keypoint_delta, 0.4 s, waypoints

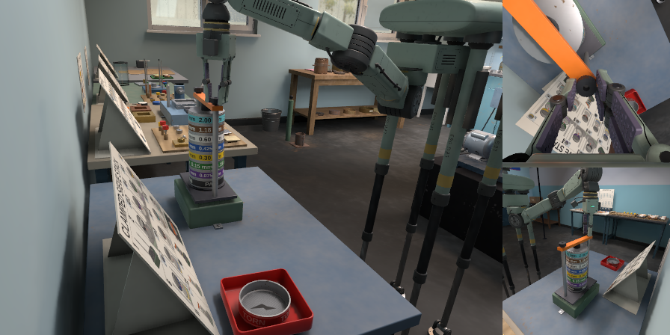R -83 158 890, 0 100 0, 96 0 -29, 26. Base. Camera 525, 2 37 93, 100 -5 0

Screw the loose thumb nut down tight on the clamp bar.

R500499500526500524474500476
